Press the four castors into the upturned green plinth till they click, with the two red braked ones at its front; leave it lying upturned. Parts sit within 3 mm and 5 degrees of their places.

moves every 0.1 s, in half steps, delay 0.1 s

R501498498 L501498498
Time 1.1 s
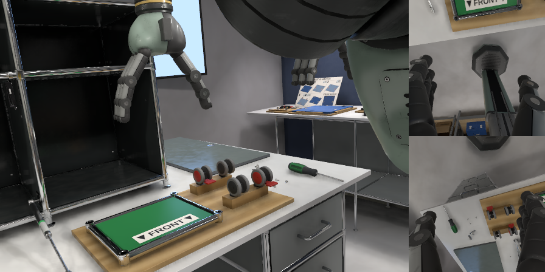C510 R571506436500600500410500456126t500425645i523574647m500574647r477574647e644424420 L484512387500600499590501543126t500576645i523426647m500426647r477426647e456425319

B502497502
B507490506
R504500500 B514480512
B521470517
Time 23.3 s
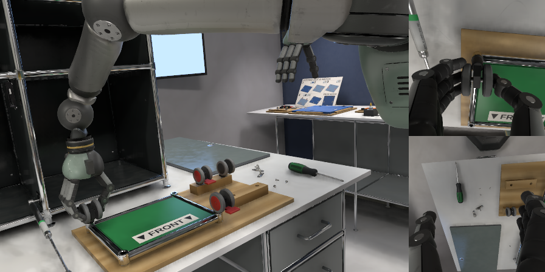C510 R572506493500600500422500437126t500425645i523574647m500574647r477574647e645424495 L426574434498600500578502563034t500527643i523475647m500475646r477476646e470472381

L503490497
L503486497500500500500
L503482497
hold
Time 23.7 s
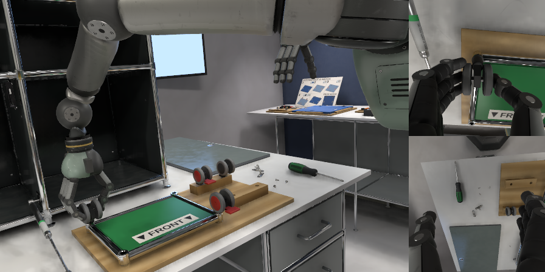C510 R571506494500600500422500437126t500425645i523574647m500574647r477574647e646424495 L426573434500600498578501562035t500527644i523476647m500475646r477476646e470470381

hold
hold
hold
L503498500t500472489i500516495m500515496r500514496
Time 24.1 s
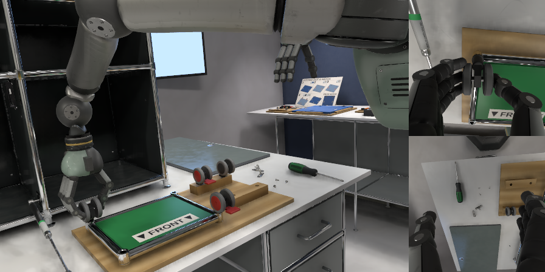C510 R571506493500600500422500437126t500425645i523574647m500574647r477574647e646424495 L426572434499600498578502562035t500528644i523476647m500475646r477477646e470470380

L503504500t500490498i500505499m500505499r500505499
Lt500501500i500499500m500499500r500499500
L503496500
Lt500501500
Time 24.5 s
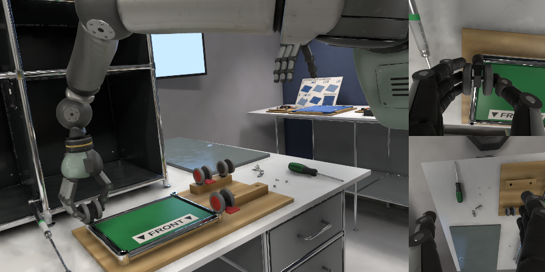C510 R571506493500600500422500437126t500425645i523574647m500574647r477574647e646424495 L426573434499600499578501562037t500529644i523474647m500474647r477475647e470470380

Li500500499m500499500r500499500
Lt500502500i500498500m500497500r500497500
L504498498t500507500i500491500m500492500r500491500
L504492498t500512500i500487500m500490500r500489500
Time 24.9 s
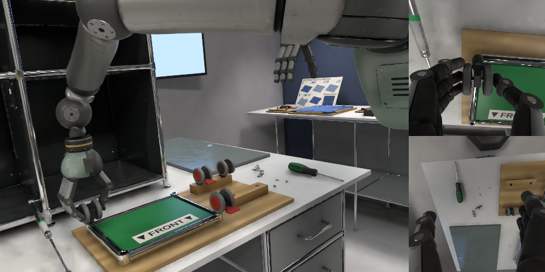C510 R571506493500600500422500437126t500425645i523574647m500574647r477574647e646424495 L425573434499600499578501562042t500531644i523473647m500472647r477473647e470470380

L504476498m500490500r500490500
L504454498t500506501i500494500m500494500
L507432501
L518424510r500498500
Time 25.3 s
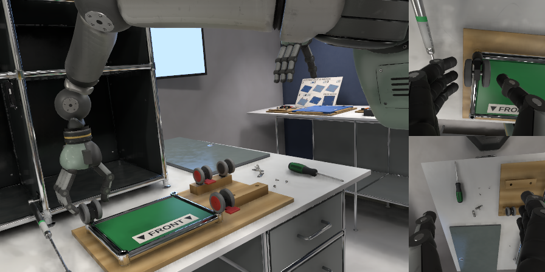C510 R571506493500600500422500437126t500425645i523574647m500574647r477574647e646424495 L426566434499600499578501562062t500541645i523461647m500462647r477462647e470468379

L547442531t500499500
L574470552500500500500
L588488564
L589496568502500501500
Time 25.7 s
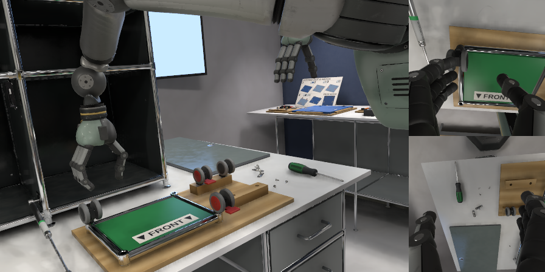C510 R571506493500600500422500437126t500425645i523574647m500574647r477574647e646424495 L437556442499600499578501562062t500541645i523461647m500462647r477461647e471461379

L588498566
L589498565
L589498562
L588498564503500500500
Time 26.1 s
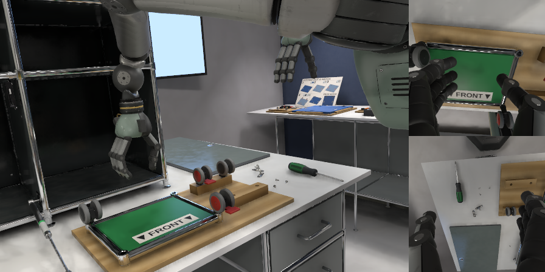C510 R571506493500600500422500437126t500425645i523574647m500574647r477574647e646424495 L456556457498600500578502562062t500541645i523461647m500462647r477461647e474460387

L588498564
L588500564502500501500
L589500565502500501500
L586498562
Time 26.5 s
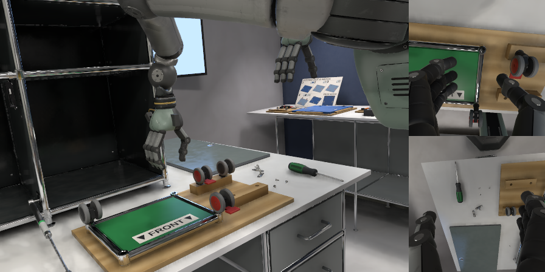C510 R571506493500600500422500437126t500425645i523574647m500574647r477574647e646424495 L475556472497600501578502562062t500541645i523461647m500462647r477461647e480460399

L586498562503500500500
L586498562
L586498562
L584498561502500501500
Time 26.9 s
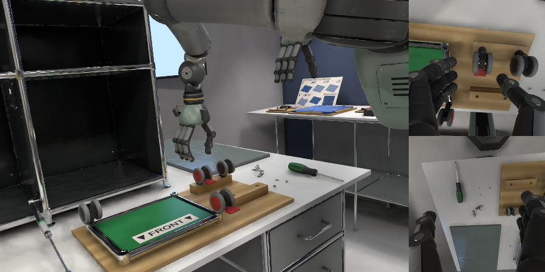C510 R571506493500600500422500437126t500425645i523574647m500574647r477574647e646424495 L493556486497600502578501562062t500541645i523461647m500462647r477461647e489462412

L584498561
L575502553
L549514535503500500500
L521522515
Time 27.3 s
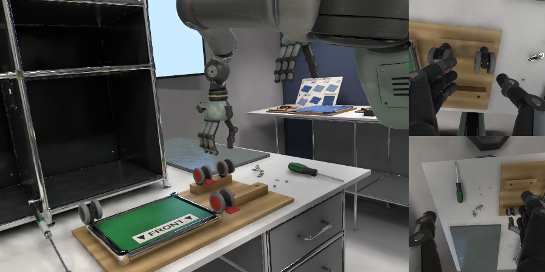C510 R572506494500600500422500437126t500425645i523574647m500574647r477574647e646424495 L511557499496600502578501562062t500541645i523461647m500462647r477461647e503464425

L509514502
L500502497
hold
hold
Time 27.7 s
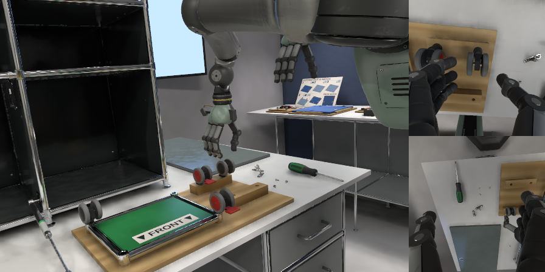C510 R571506493500600500422500437126t500425645i523574647m500574647r477574647e646424495 L512560501497600503578501563062t500541645i523461647m500462647r477461647e506466427

hold
hold
hold
hold
L499512494502500501500t500498500i500503500m500502500r500502500
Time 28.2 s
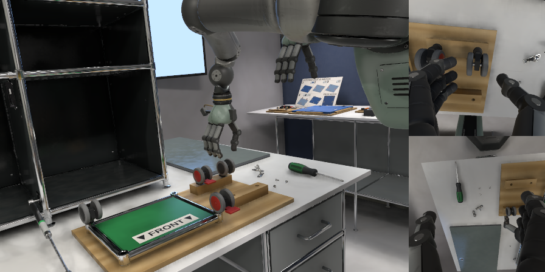C510 R572506494500600500422500437126t500425645i523574647m500574647r477574647e646424495 L512560501497600503578501563062t500541645i523461647m500462647r477461647e506466427

L501528496t500495500i500505500m500505500r500505500
L501540498
L500544500t500495500i500505500m500505500r500505500
L498540499t500495500i500506500m500505500r500505500
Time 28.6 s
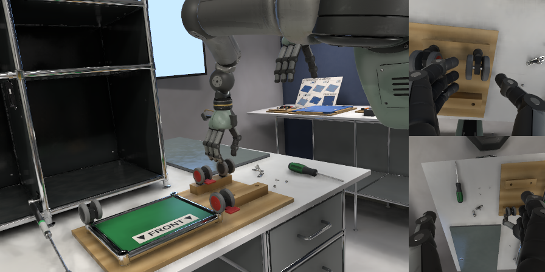C510 R571506493500600500422500437126t500425645i523574647m500574647r477574647e646424495 L512565501496600504578501563055t500538645i523465647m500465647r477465647e506469428

L500532497t500495500i500506500m500505500r500505500
L500518497t500495500i500506500m500505500r500505500
Lt500495500i500506500m500506500r500505500
Lt500495500i500506500m500506500r500505500
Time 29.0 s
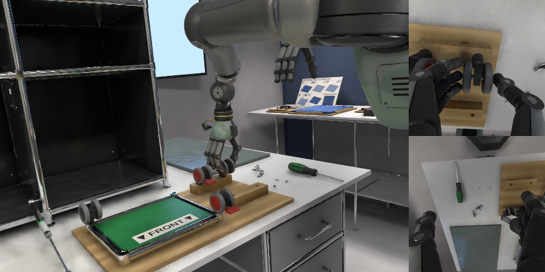C510 R571506494500600500422500437126t500425645i523574647m500574647r477574647e646424495 L512572501496600504578501563045t500533645i523471647m500470647r477470647e506474429

Lt500494500i500506500m500506500r500505500
Lt500499500i500501500m500502500r500505500
Lt500493498i500505498m500504499r500503499
Lt500479493i500512496m500511497r500509497
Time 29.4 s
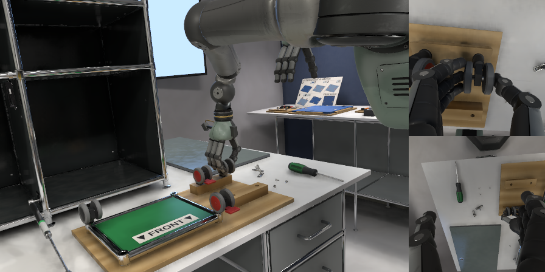C510 R571506493500600500422500437126t500425645i523574647m500574647r477574647e646424495 L512572501496600504578501563038t500530646i523475648m500474647r477474647e506474429

Lt500466485i500519494m500518494r500516495
L501496496t500463482i500520493m500520493r500519494
L501482496t500464483i500521493
L500464497m500521493
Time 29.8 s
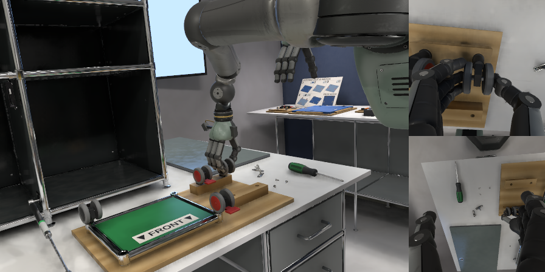C510 R571506494500600500422500437126t500425645i523574647m500574647r477574647e646424495 L512572501496600504578501563035t500528644i523476647m500475647r477475646e506474429

L501442496
L499424494
L489420486
L476428475e491444480
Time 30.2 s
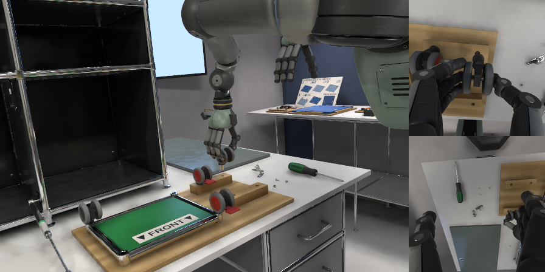C510 R571506493500600500422500437126t500425645i523574647m500574647r477574647e646424495 L512561501496600504578501563035t500527644i523476647m500475647r477475646e505467427

L456450459498500499500e475450467
L437474441497500497500e455468453
L428492433
L423498430497500497500
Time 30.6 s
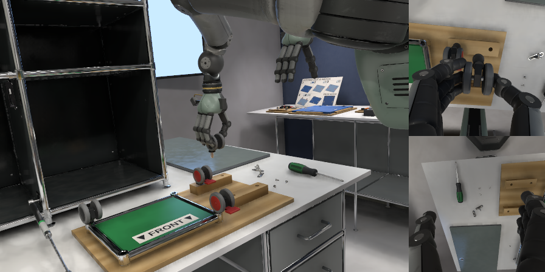C510 R572506493500600500422500437126t500425645i523574647m500574647r477574647e646424495 L503550493497600503578501563035t500527644i523476647m500475647r477475646e499456419

L426498432
L429500435497502497500
L434512439
L442526445498500499500
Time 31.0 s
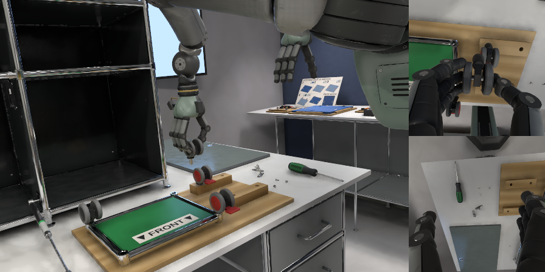C510 R571506493500600500422500437126t500425645i523574647m500574647r477574647e646424495 L486550479499600501578500562035t500527644i523476647m500475647r477475646e487455406

L459544459498498499500
L475554474
L487552487
L495538493
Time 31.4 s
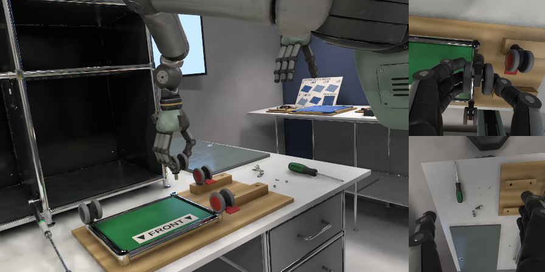C510 R571506493500600500422500437126t500425645i523574647m500574647r477574647e646424495 L477559470500600500578500563035t500527644i523476647m500475647r477475646e481459400

L503518497
hold
hold
L501498498
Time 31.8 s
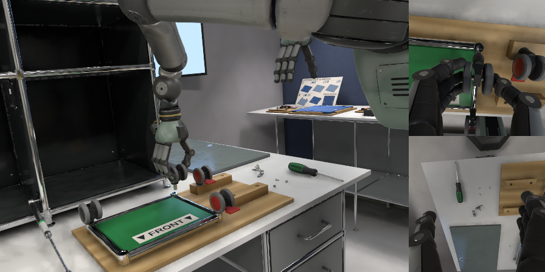C510 R571506493500600500422500437126t500425645i523574647m500574647r477574647e646424495 L476565469500600500578500563035t500527644i523476647m500475647r477475646e480462400

hold
L497500503
L494502508
L492504509
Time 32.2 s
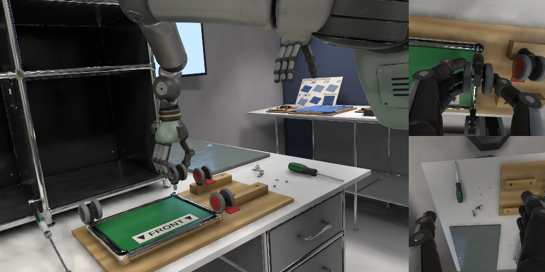C510 R571506493500600500422500437126t500425645i523574647m500574647r477574647e646424495 L476565470500600500578500563035t500527644i523476647m500475647r477475646e480463401

L492504509499500502500
L496506505
L502510501
L501516498
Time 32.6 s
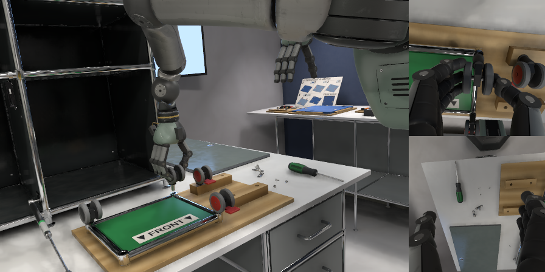C510 R571506493500600500422500437126t500425645i523574647m500574647r477574647e646424495 L474566472499600499578501563035t500527644i523476647m500475647r477475646e482464403

L501520496
L501522496
L500524497
L501524498
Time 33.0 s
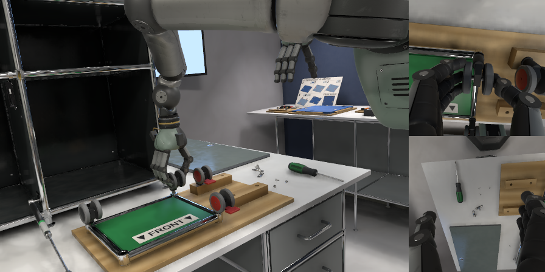C510 R571506493500600500422500437126t500425645i523574647m500574647r477574647e646424495 L474571472499600499578501563035t500527644i523476647m500475647r477475646e482467404

L501522498
L500526497t500466485r500520494
L500532497t500465484m500520493r500519494
L500538497
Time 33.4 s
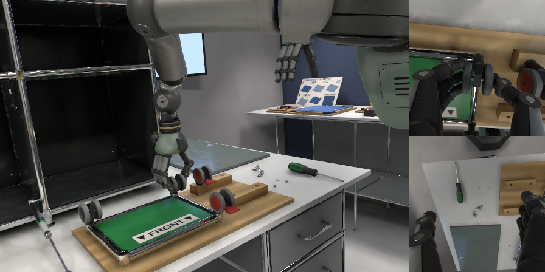C510 R572506493500600500422500437126t500425645i523574647m500574647r477574647e646424495 L474573472499600500578501563034t500527644i523476647m500475647r477475646e482469405

L500542497
L498542496
hold
hold
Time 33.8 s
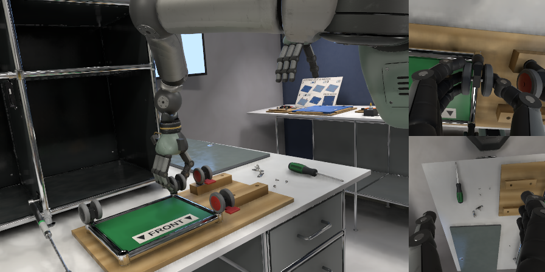C510 R572506493500600500422500437126t500425645i523574647m500574647r477574647e645424495 L474574472498600500578501563034t500526643i523475646m500475646r477474646e482469406

L498528496
L498514496
L498502496
L499492494
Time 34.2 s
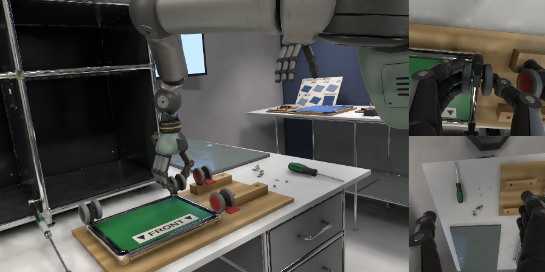C510 R572506493500600500422500437126t500425645i523574647m500574647r477574647e645424495 L474573472499600500578501562034t500527643i523475646m500475646r477474646e482469406

L501486496
L500482497
hold
hold
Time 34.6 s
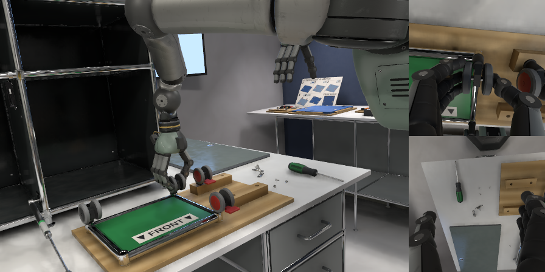C510 R571506494500600500422500437126t500425645i523574647m500574647r477574647e646424495 L474573472499600499578501563035t500527644i523475647m500475646r477474646e482468405

hold
L503492497
L503494497t500473490i500517495m500516496r500515496
L503500497t500490498i500506499m500506499r500505499
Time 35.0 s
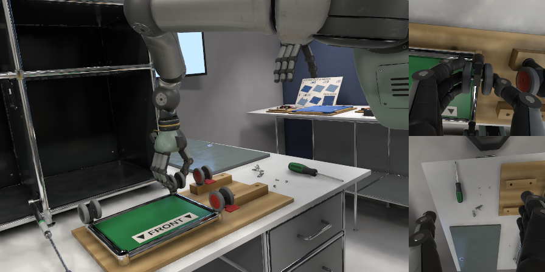C510 R571506493500600500422500437126t500425645i523574647m500574647r477574647e646424495 L474572472499600500578501563035t500527644i523475647m500475646r477474646e482467404

L503506497t500501500i500499500m500499500r500499500
hold
L501498496i500499500r500499500
Lt500500499i500499500m500499500r500499500
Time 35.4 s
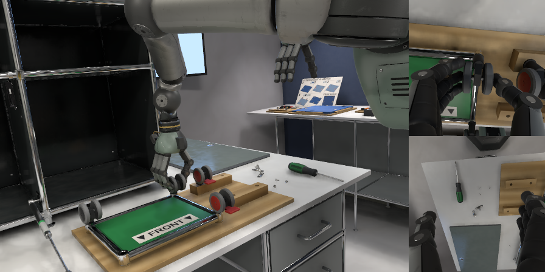C510 R571506493500600500422500437126t500425645i523574647m500574647r477574647e646424495 L474573472499600500578501563039t500530644i523473647m500473647r477473647e482468404

Lt500502500i500497500m500497500r500497500
Lt500506500i500492500m500493500r500493500
Lt500511500i500489500m500490500r500490500
L501494498t500511500i500490499m500491500r500491500
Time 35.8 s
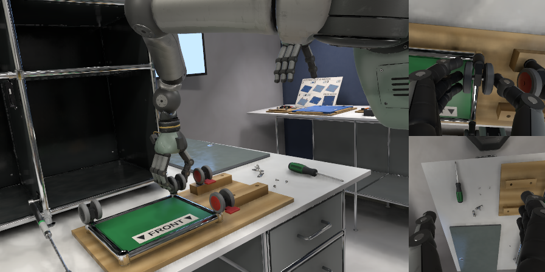C510 R571506493500600500422500437126t500425645i523574647m500574647r477574647e646424495 L474573472499600499578501563046t500533644i523469647m500469647r477469647e482468405

L501476498t500506501
L504454498
L506434499i500499500
L515426507m500499500
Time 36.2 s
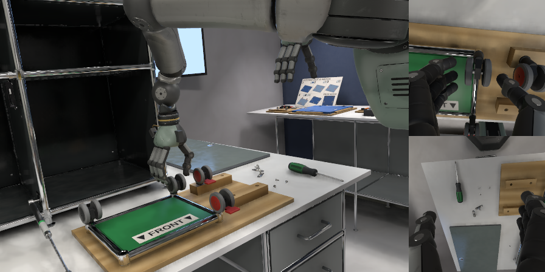C510 R571506493500600500422500437126t500425645i523574647m500574647r477574647e646424495 L474566472499600500578501563061t500541645i523461646m500462647r477462647e482465404

L544444528502500501500
L567472547505500504500
L577490557505500504500
L569504551505500504500
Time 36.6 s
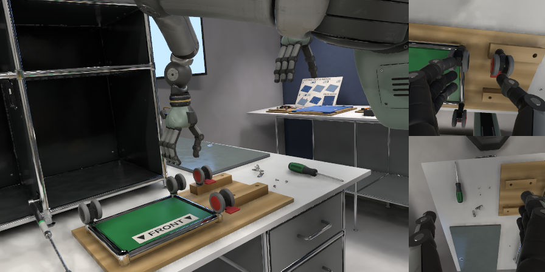C510 R571506493500600500422500437126t500425645i523574647m500574647r477574647e646424495 L484556480497600502578501563062t500541645i523461647m500461647r477461647e485459406

L546520532
L521526512
L507516501
L500504497
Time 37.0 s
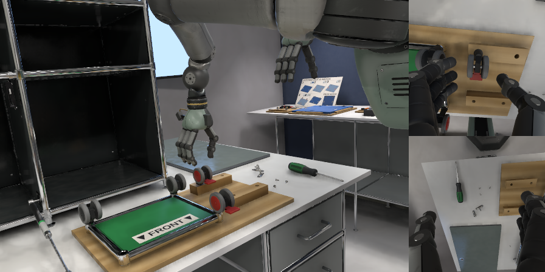C510 R572506494500600500422500437126t500425645i523574647m500574647r477574647e646424495 L493560487496600503578501563062t500541645i523461647m500461647r477461647e491462414

hold
L501498496
L503502497t500498500i500502500m500502500r500502500
L504514495t500495500i500505500m500505500r500505500
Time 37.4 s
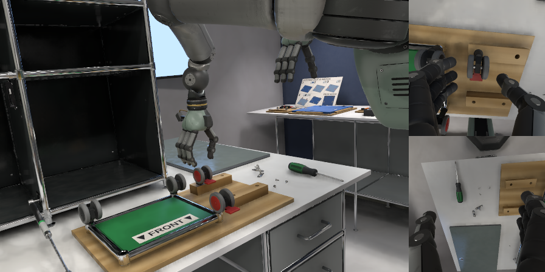C510 R571506493500600500422500437126t500425645i523574647m500574647r477574647e646424495 L493561486496600504578501563062t500541645i523461647m500461647r477461647e491462414

L505528494
L502536494t500495500i500505500m500505500r500505500
L500540497t500495500i500505500m500505500r500505500
L500538500t500495500i500505500m500505500r500505500
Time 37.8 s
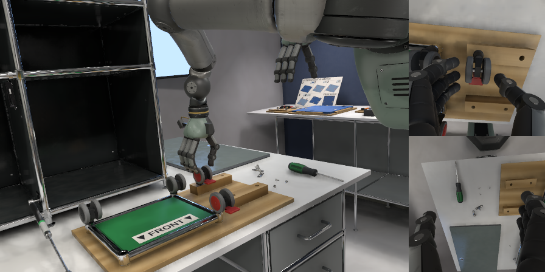C510 R571506493500600500422500437126t500425645i523574647m500574647r477574647e646424495 L493567486496600503578501563052t500536645i523466647m500467647r477466647e490465414

L500528500t500494500i500505500m500505500r500505500
L500512497t500494500i500505500m500505500r500505500
Lt500494500i500505500m500506500r500505500
Lt500494500i500505500m500506500r500505500
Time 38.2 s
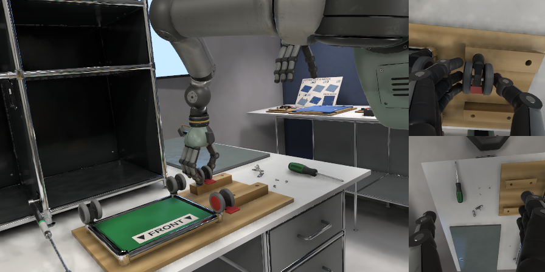C510 R571506493500600500422500437126t500425645i523574647m500574647r477574647e646424495 L493573486496600503578501563040t500530645i523472647m500472647r477472647e491469416

Lt500499500i500505500m500501500r500505500
L501498498t500496499i500501500m500502500r500501500
Lt500482494i500507498m500509497r500508498
Lt500468487i500514496m500516495r500515496
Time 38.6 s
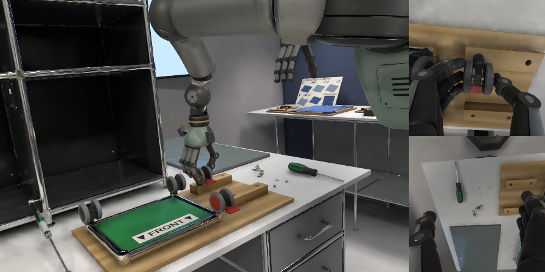C510 R571506493500600500422500437126t500425645i523574647m500574647r477574647e646424495 L493573486496600504578501563038t500530646i523474647m500474647r477474647e491469416

Lt500462481i500520493m500521493r500520493
L501492496t500464482
L501476496i500520493m500522493r500521493
L501458498501502498500t500465483
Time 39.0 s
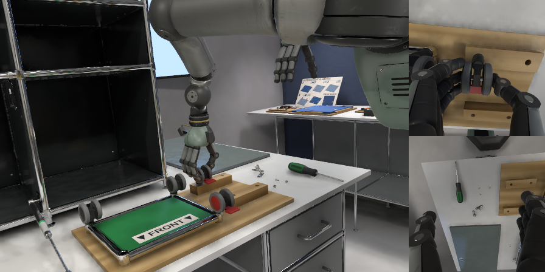C510 R571506493500600500422500437126t500425645i523574647m500574647r477574647e646424495 L493572486496600503578501563035t500526644i523474647m500474647r477474647e491469415

L501438498
L499422489
L491426467
L481442444
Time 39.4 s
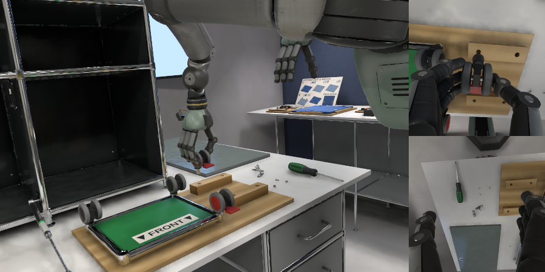C510 R571506493500600500422500437126t500425645i523574647m500574647r477574647e646424495 L493558485496600504579500562034t500526644i523474647m500474647r477474647e490462413

L473470422
L466490405498500499500
L465500404
L465500404498500499500
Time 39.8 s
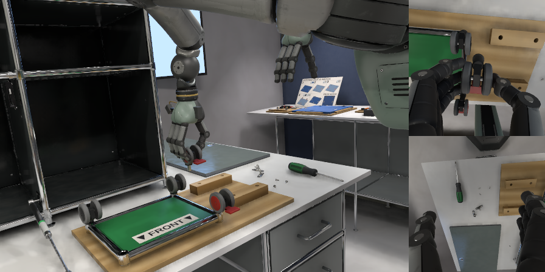C510 R571506493500600500422500437126t500425645i523574647m500574647r477574647e646424495 L487552468497600504578500562034t500526644i523474647m500474647r477474647e480456397

L466498403
L467498404498500499500
L467498401
L467498404496500499500e483500419
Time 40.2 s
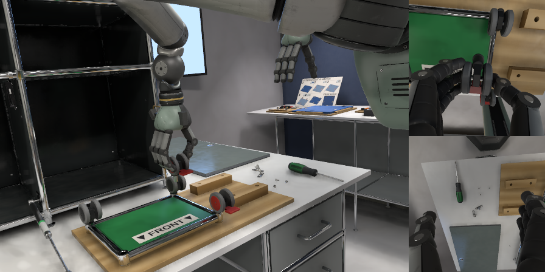C510 R571506493500600500422500437126t500425645i523574647m500574647r477574647e646424495 L479552446498600504578500562034t500526644i523474647m500474647r477474647e472456377

L466500403e488500416
L466498405
L469498405498500499500
L469498405
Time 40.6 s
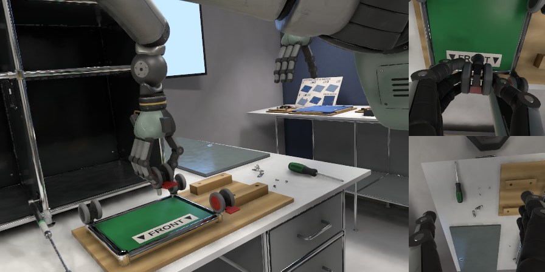C510 R571506493500600500422500437126t500425645i523574647m500574647r477574647e646424495 L471553425498600502578500562034t500526644i523474647m500474647r477474647e469457356

L466498405
L468498407497500500500
L469504408
L471514415498500499500
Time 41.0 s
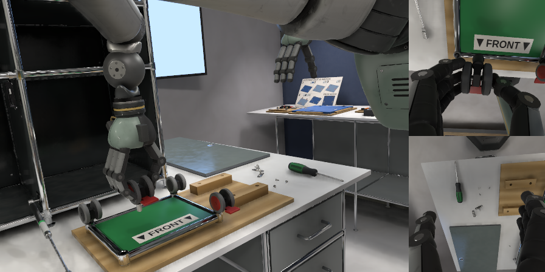C510 R571506493500600500422500437126t500425645i523574647m500574647r477574647e646424495 L463553404499600501579500562034t500526644i523474647m500474647r477474647e470463335

L479534431
L485548455497500500500
L495546478e500508497
L499534494
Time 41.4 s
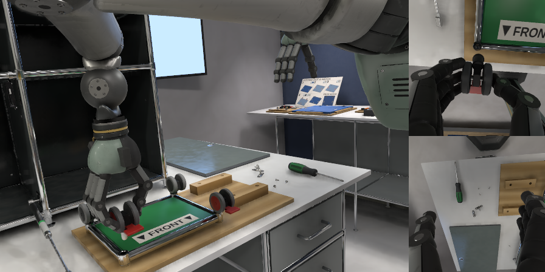C510 R571506493500600500422500437126t500425645i523574647m500574647r477574647e646424495 L459561391500600500579500562034t500526644i523474647m500474647r477474647e473472322

L503516500
L504504498
hold
hold
